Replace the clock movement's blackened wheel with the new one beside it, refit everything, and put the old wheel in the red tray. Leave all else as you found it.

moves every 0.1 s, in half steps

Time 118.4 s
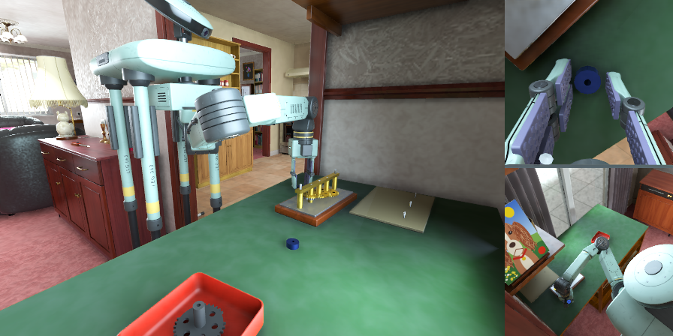C514 R542564446500600499401500489033e485505375

hold
hold
R500500500500502500481
hold
hold
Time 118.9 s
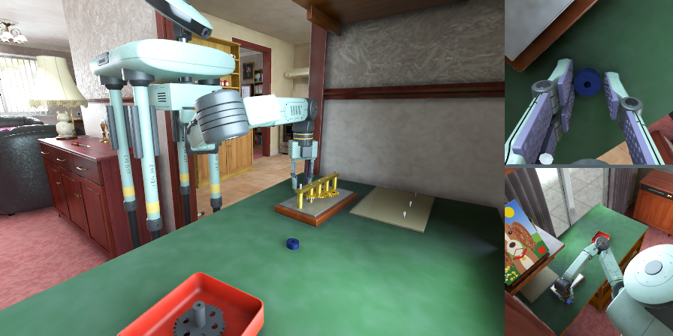C514 R542565446500600500401500490027e485506375

hold
hold
hold
hold
hold
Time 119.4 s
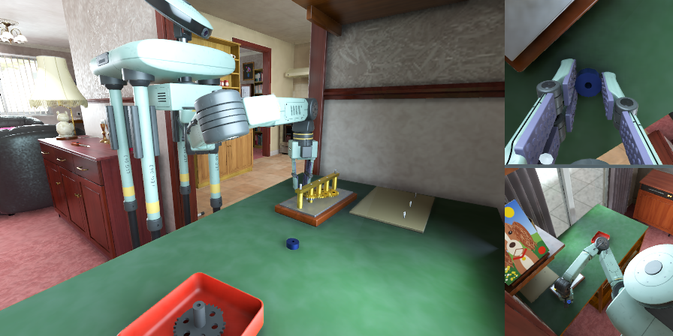C514 R542565446500600500401500490024e485506375

R500498500
R500488500
R500474500
R500462500500498500500
R500452500500494500500
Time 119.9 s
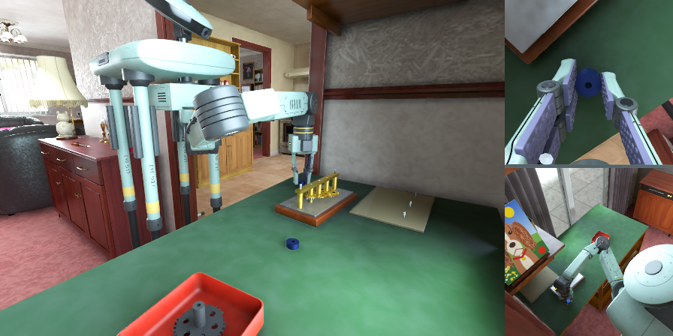C514 R542559446500600500401500489024e485504376

R501444498500484500500
R502438497500474500500
R508438493499466502500
R513444490499462502500
R524456483500462500500
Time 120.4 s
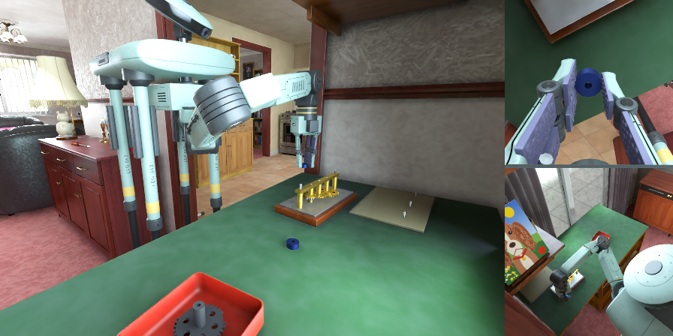C514 R544544444500600500407500463024e486500377

R531464476500462500500
R540476468500464500500e505488507
R548486461500464500500e504482508
R555492456500462500500e511494506
R557498456500462500500e516500505
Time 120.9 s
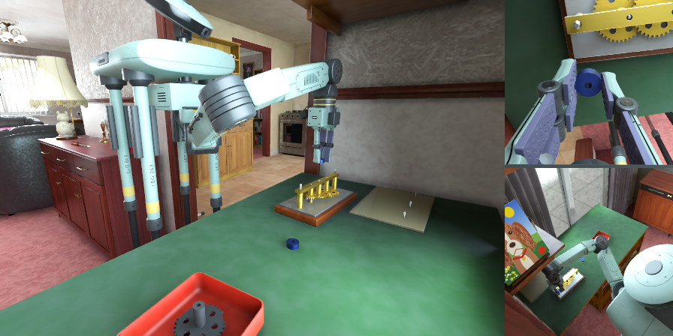C514 R555539435499600501425500434024e488499378

R555504456498464499500e511490509
R545506462498470499500e508494506
R529510477498478499500
R515512491498480499500
R504510498498456499500
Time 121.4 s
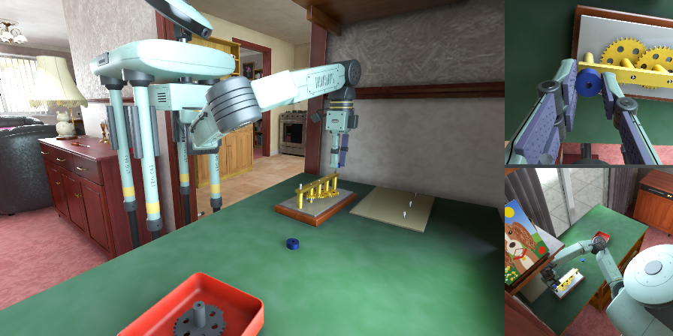C514 R564541428500600500443499418024e491500379

R500502500500428500500e494496498
R500500500500414500500
R500498500500410500500e504510498
R500502500500410500500
R500500500500414500500
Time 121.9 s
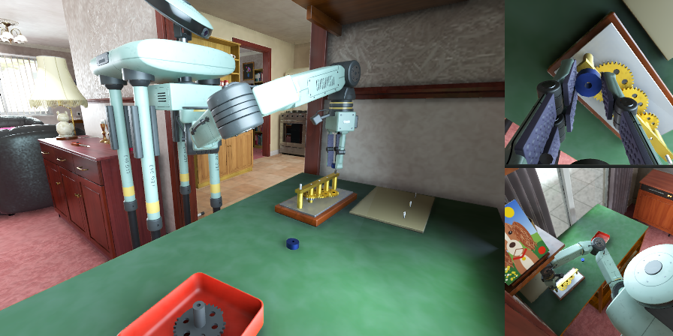C514 R564541428500600500517500401024e492503379

R499500502500442500500
R500500500500472500500
hold
hold
hold
R499504502
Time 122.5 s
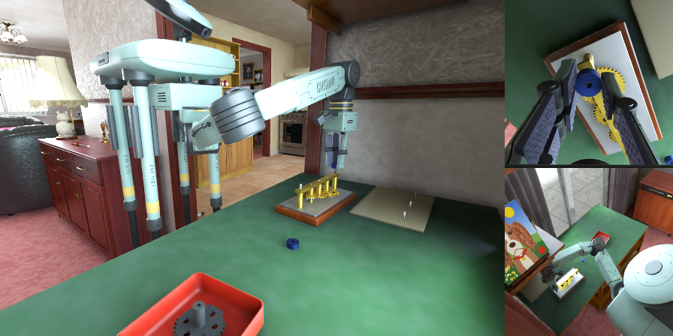C514 R564541428500600500535500406024e493505378

R499508502
R500512500
R500514500
R500514500
R500512500499506502500
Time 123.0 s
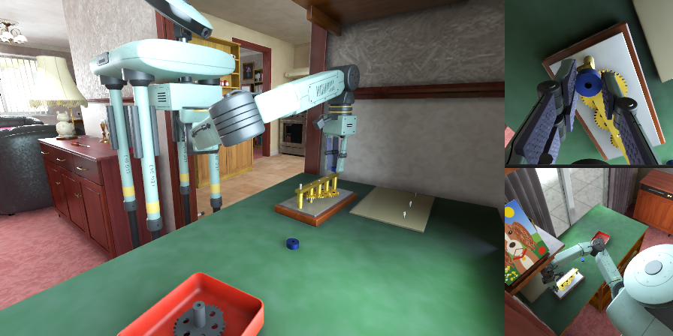C514 R564544429501600500535500406024e493507378

R500508500502544501500
R500502500500584500500
R500502500500604500500
R498502499500608500500
R498502499500608500500e484458508
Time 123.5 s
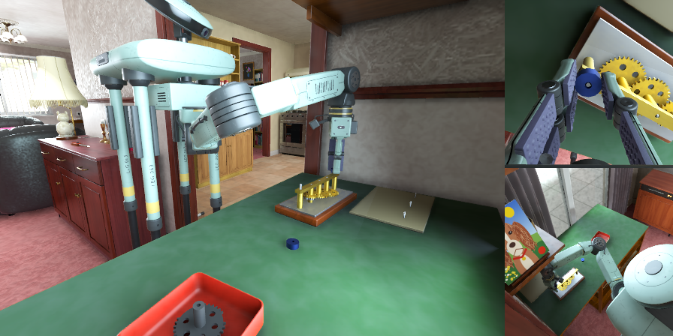C514 R564545428500600500468500405024e491502378

R500502500500608500500
R499502502500608500500
R499502502500610500500e489470507
R499502502500610500500e496492502
R500502500500608500500
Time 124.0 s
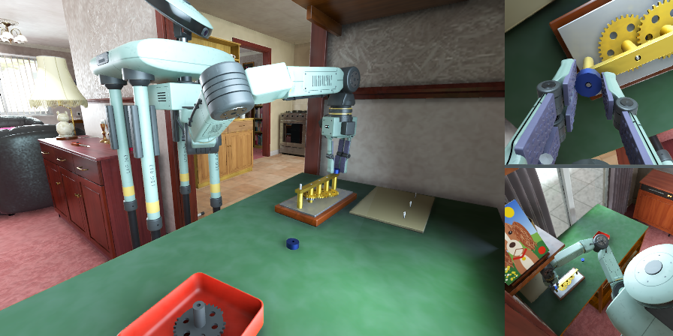C514 R564545428500600500403500474024e488493380

R500502500500608500500e501504498
R500502500500608500500e498500499
R500502500500610500500e504514495
R500502500500608500500
R500502500500610500500e500500500
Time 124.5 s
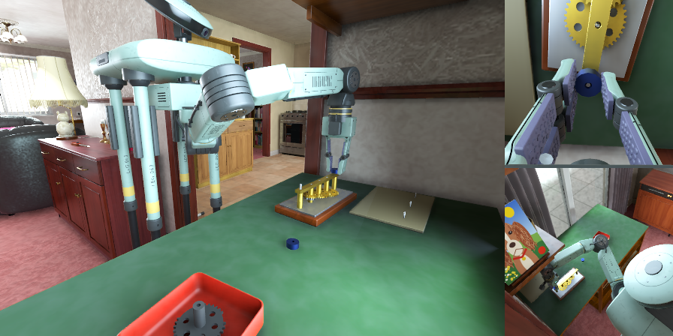C514 R563545429500600500424500565024e488493380

R500500500498608499500e500500500
R500500500500608500500e504508498
R500500500500610500500e503502500
R500500500500610500500e500494503
R500500500500608500500e502500501
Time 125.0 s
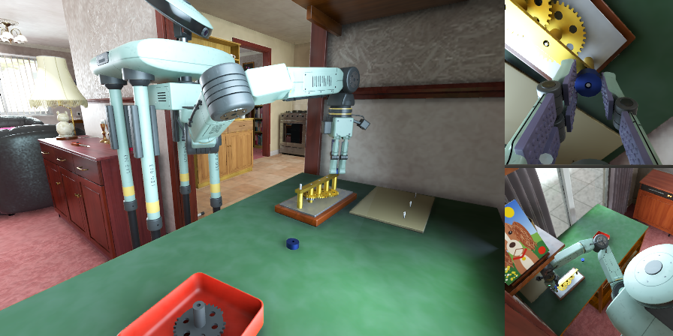C514 R564545429500600500511500599024e488493380

R500500500500610500500e502500501
R500500500500612500500e506508499
R500500500500610500500
R500500500500608500500e502500501
R500500500500608500500e502498501
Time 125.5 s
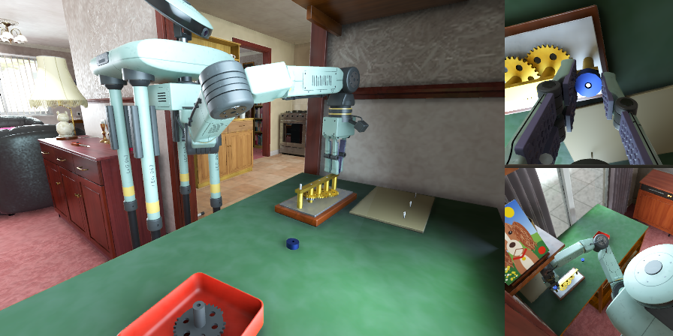C514 R564545429500600500588500547024e488493380

R500500500500612500500e503504500
R500500500500610500500e502498501
R500500500500604500510
R500500500500566500508
R500500500500528500500
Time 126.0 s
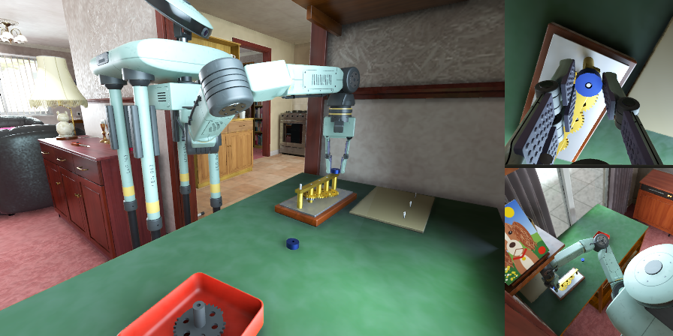C514 R564545429500600500593500462029e487491381

hold
hold
hold
R500500500500454500500
R500500500500406500500
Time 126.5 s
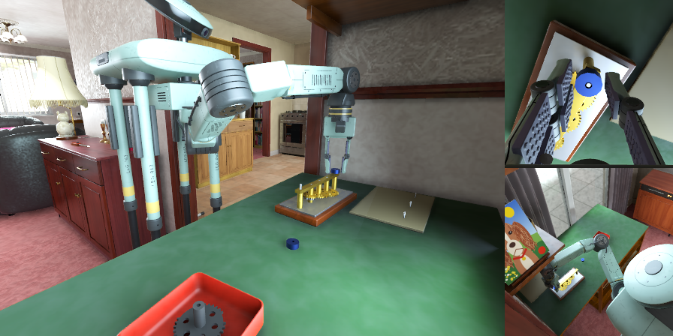C514 R564545429500600500598500480032e487492381

R500500500500384500500e517548488
R500500500500384500500
R500500500500384500500
R500500500499382502500
R499500502499384502500e506508499
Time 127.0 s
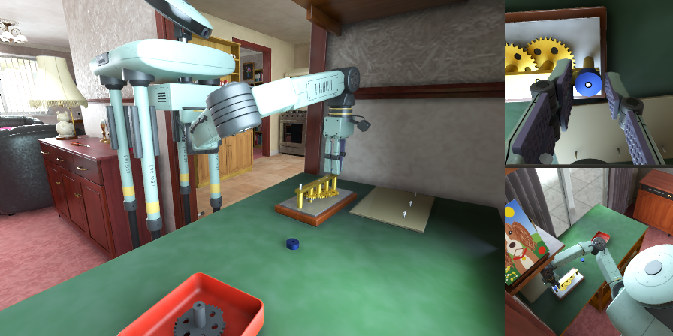C514 R564545429500600500567500574032e491502378

R499500502500384500500
R498500499500382500500e494490501
R500502500500382500500
R500500500500384500500e499494502
R499500502500382500500e496496499
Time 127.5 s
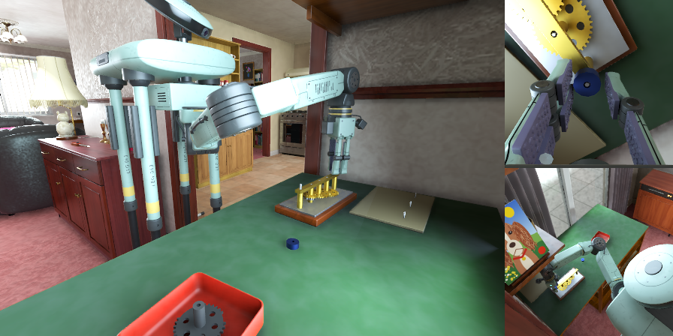C514 R564545429500600500469500595032e491503378

R498500499500384500500e500500500
R498500499500384500500e497496500
R501500498500382500500
R500498500500382500500e497494500
R500500500502384501500
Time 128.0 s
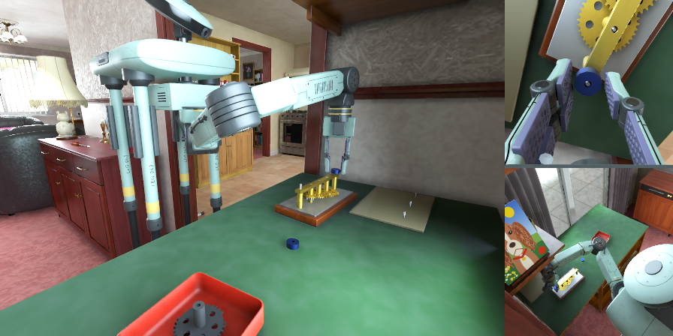C514 R563545429500600500402500522032e491502378

R498500499500384500500e497496500
R500502500500382500500e499496502
R501500498500384500500e500500500
R501500498500382500500e499494502
R501500498500382500500
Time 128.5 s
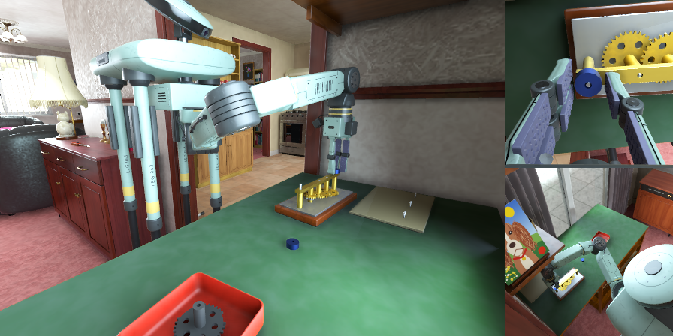C514 R564545428500600500432500426032e490502378

R500498500500384500500e499494502
R502500501500384500500
R500500500500384500500e507516498
R500502500500390500500
R501500498498430499500
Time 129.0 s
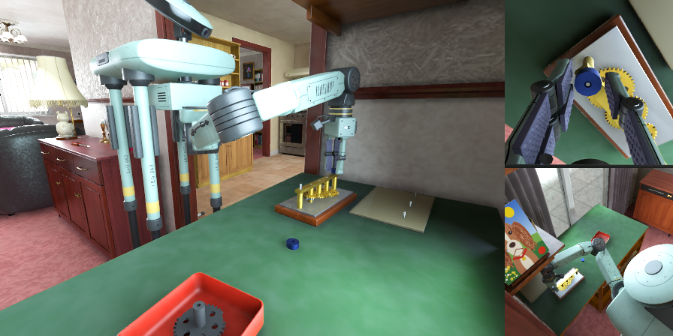C514 R564545428500600500524500403032e492505378

hold
hold
R500500500500500500485
hold
hold
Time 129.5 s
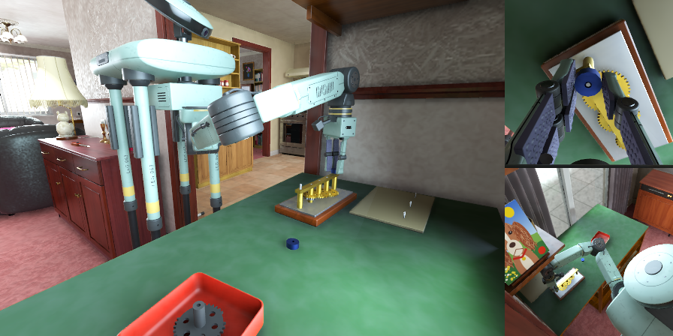C514 R564545428500600500530500404025e492506378

hold
hold
hold
R500500500500500500490
hold
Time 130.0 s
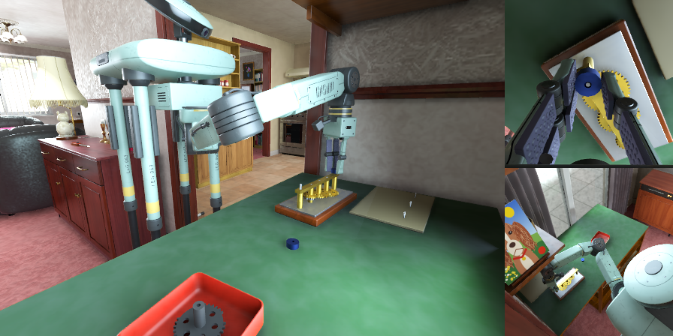C514 R564545428500600500529500404024e492506378

R500500500500508500500
R500500500500546500500
R500500500500588500500
R500500500500614500500
R499500502500618500500
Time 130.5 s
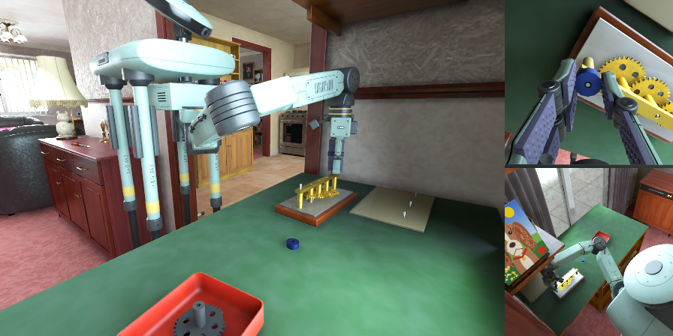C514 R564545428500600500468500405024e490502378

R499500502500616500500
R499500502500618500500e484456510
R499500502500618500500
R499500502500616500500e495486503
R499500502500616500500e500500500
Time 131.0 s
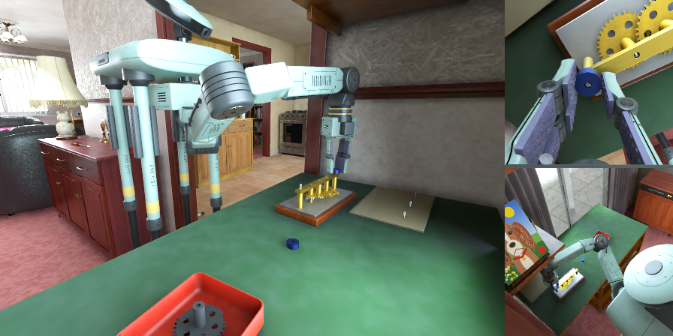C514 R563545429500600500402500481024e488493381

R499500502500616500500e500506497
R499500502500614500500e500500500
R500500500500618500500e501506498
R502500501500618500500e500500500
R502500501500616500500e501504498
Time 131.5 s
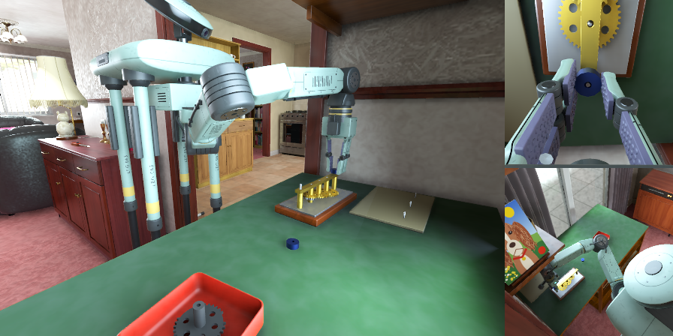C514 R563545429500600500434500575024e488493381

R502500501498618499500e500498500
R500500500498614499500e501504498
R500500500498616499500
R500500500500616500500e500500500
R500500500500616500500e500500500
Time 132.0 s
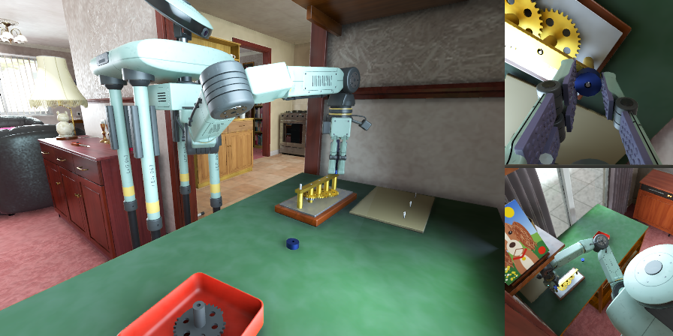C514 R564545429500600500530500595024e488493381

R500500500500616500500e504508498
R500500500500618500500e499496502
R500500500500616500500e501504498
R500500500500618500500e499496502
R500500500500616500500e501506498
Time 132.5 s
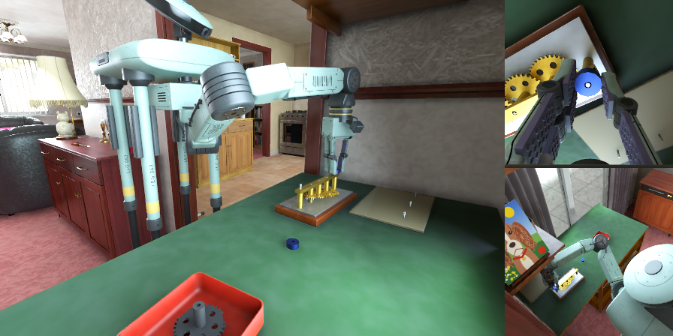C514 R564545429500600500598500522024e488493380

R500500500500616500500e499496502
R500500500500610500510
R500500500500570500508
hold
R498500499500504500500
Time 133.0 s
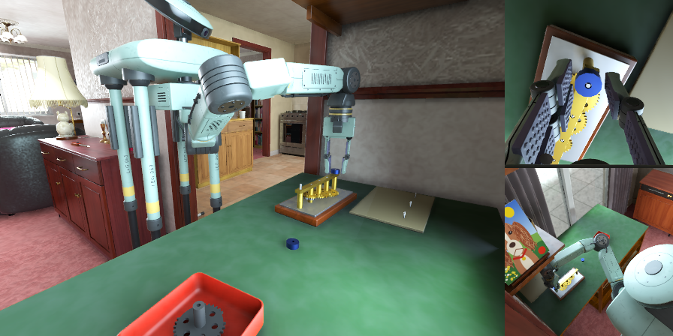C514 R564545429500600500592500461032e487490382

hold
hold
hold
R500500500500454500500
R502500501500408500500e514540488
R502500501500384500500
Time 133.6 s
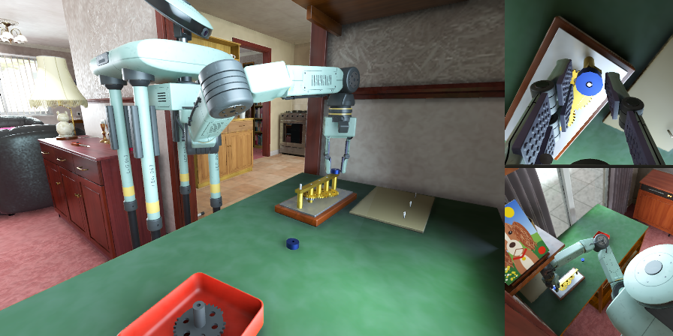C514 R564545429500600500600500491032e488494380

R500500500500386500500
R500500500500382500500
R500500500499386502500
R500500500500384500500e507514498
R499500502500384500500
